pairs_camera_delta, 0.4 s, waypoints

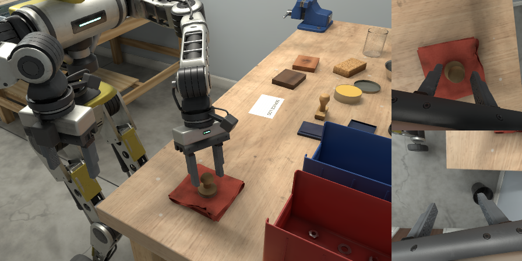R -221 64 617, 4 81 58, 95 16 -28, 75. L 26 99 748, 14 94 31, -85 28 -44, 52. Camera 569, -3 -81 -58

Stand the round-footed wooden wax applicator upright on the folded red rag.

R: position x=+0 y=+0 z=+0 | L: position x=-3 y=-83 z=+11 rotation rx=+0.0 ry=-0.1 rz=-0.1 grip=+3
